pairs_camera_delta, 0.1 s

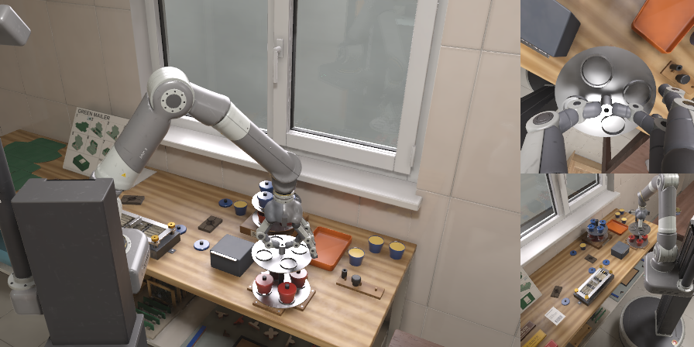R 69 227 1511, 0 88 47, 100 -1 1, 14, tips 0 -21 157, 30 95 176, 0 16 160, -30 95 176. Base. Camera 1098, 0 -88 -48

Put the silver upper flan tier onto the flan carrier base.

position x=+0 y=+8 z=+4 grip=-14 thumb thumb_x=+0 thumb_y=+16 thumb_z=-8 index index_x=+0 index_y=+0 index_z=+0 middle middle_x=+0 middle_y=-26 middle_z=-17 ring ring_x=+0 ring_y=+0 ring_z=+0 | base forward=+0 left=+0 turn_left=+0.0
